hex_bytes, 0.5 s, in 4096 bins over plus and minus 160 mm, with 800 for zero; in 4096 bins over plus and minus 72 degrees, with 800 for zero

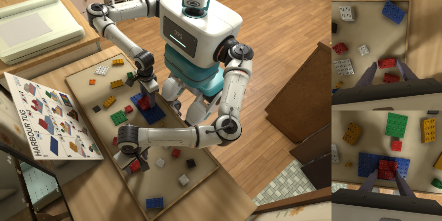R -69 775 555, 0 100 0, -58 0 82, 63. L -99 780 237, 0 100 0, -72 0 -69, 74. Base. Camera 816, 2 84 54, 100 -2 0

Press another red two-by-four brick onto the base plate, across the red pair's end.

8117FB80680080080096B80480882B8027FF80ABCE800800800
